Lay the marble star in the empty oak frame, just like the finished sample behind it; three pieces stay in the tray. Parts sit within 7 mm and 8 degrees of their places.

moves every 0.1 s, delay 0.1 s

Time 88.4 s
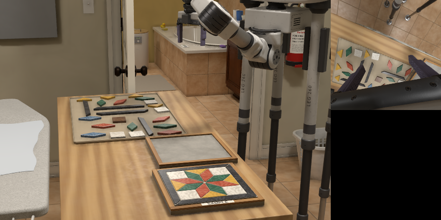C517 R528589775500600500575500434110e544551688

hold
B499498495
B497491484
B494482467
B491474451
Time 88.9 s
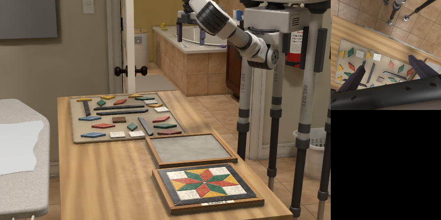C517 R526588782500600500572500431110e538551695

B488468439
B487464432
B486462429
B486464430
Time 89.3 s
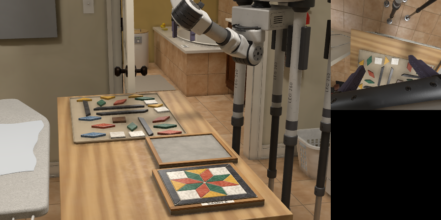C517 R520589811500600500560500420110e521551718

B487467436
B490473447
B493480462
B496489479
